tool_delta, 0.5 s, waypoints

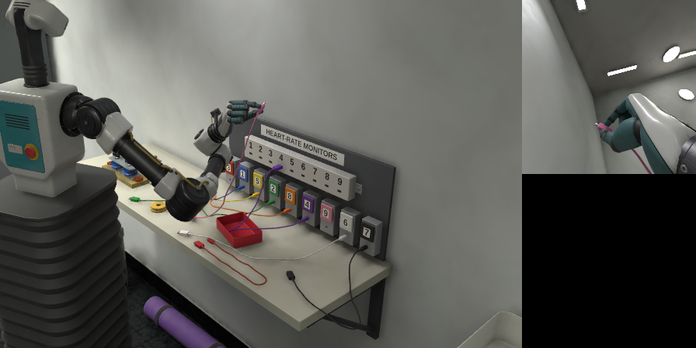R -5 510 1631, 97 -19 -16, -25 -83 -50, 0, tips 16 36 124, 16 56 125, 7 45 62, -10 43 56, -22 42 50. Base. Camera 1829, 0 41 91, 100 -1 0

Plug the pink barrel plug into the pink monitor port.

R370382534520481438501t504528487i506470484m500500501r500500500l501500500 B500500500
